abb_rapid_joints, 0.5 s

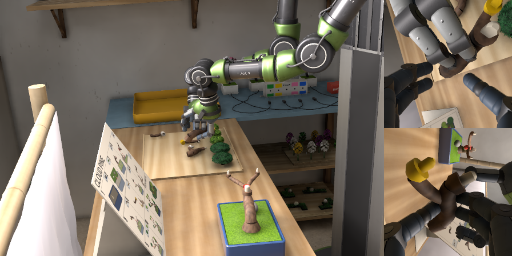R joints 40 -4 82 32 -84 -120, 421 -268 164, 34 88 -32, -4 36 93, 15, tips 0 -17 144, 12 15 146, -12 15 146. L joints -46 25 60 9 -91 -12, 454 -246 173, 20 -57 -79, -53 62 -58, 38, tips 0 28 145, 12 -27 146, -12 -27 147. Torso joints 784. Base. Camera 1070 1118 734, -38 -86 -34, -90 43 -6
T_ROB_R: MoveAbsJ [39.8,-3.8,82.1,32.0,-83.8,-119.9], vmax, fine, tool0;
T_ROB_R: g_MoveTo 14.9;
T_ROB_R: Set_thumb [0.0,-17.0,144.4];
T_ROB_R: Set_index [11.5,15.3,146.4];
T_ROB_R: Set_middle [-11.5,14.8,146.0];
T_ROB_L: MoveAbsJ [-46.2,24.5,60.3,9.5,-90.5,-11.6], vmax, fine, tool0;
T_ROB_L: g_MoveTo 38.2;
T_ROB_L: Set_thumb [0.0,28.2,145.4];
T_ROB_L: Set_index [11.5,-27.3,146.3];
T_ROB_L: Set_middle [-11.5,-26.8,146.5];
Set_torso [783.6];
Set_base [0.0,0.0,0.0];

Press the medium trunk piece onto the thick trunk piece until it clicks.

T_ROB_R: MoveAbsJ [39.8,-3.9,82.2,32.0,-83.8,-119.9], vmax, fine, tool0;
T_ROB_R: g_MoveTo 0.0;
T_ROB_R: Set_thumb [0.0,2.6,136.0];
T_ROB_R: Set_index [11.5,-2.7,139.2];
T_ROB_R: Set_middle [-11.5,-1.2,138.9];
T_ROB_L: MoveAbsJ [-47.0,28.4,50.8,9.5,-84.8,-11.8], vmax, fine, tool0;
T_ROB_L: g_MoveTo 23.6;
T_ROB_L: Set_thumb [0.0,19.8,145.4];
T_ROB_L: Set_index [11.5,-20.4,146.3];
T_ROB_L: Set_middle [-11.5,-18.6,146.5];
